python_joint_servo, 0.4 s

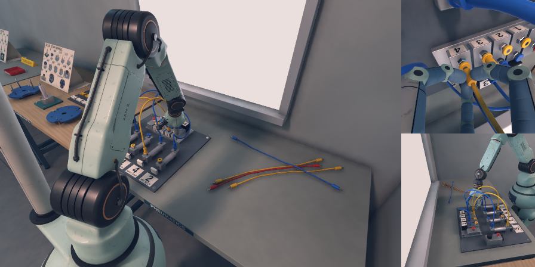R joints -18 31 112 -125 -15 96, 504 226 81, 29 34 -89, 58 68 45, 10, tips 0 -11 130, 13 5 132, -12 5 133. Torso joints 303. Base. Camera -120 -369 693, 65 46 -60, 57 -82 -1
arm.servo_j([-0.306, 0.543, 1.949, -2.189, -0.260, 1.679])
arm.gripper.move(0.010)
arm.move_thumb(0.000, -0.011, 0.130)
arm.move_index(0.013, 0.005, 0.132)
arm.move_middle(-0.012, 0.005, 0.133)
torso.move(0.303)
base.move(0.000, 0.000, 0.000)

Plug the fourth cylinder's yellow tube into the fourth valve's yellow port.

arm.servo_j([-0.306, 0.544, 1.949, -2.182, -0.258, 1.672])
arm.gripper.move(0.027)
arm.move_thumb(0.000, -0.023, 0.133)
arm.move_index(0.018, 0.010, 0.133)
arm.move_middle(-0.018, 0.010, 0.132)
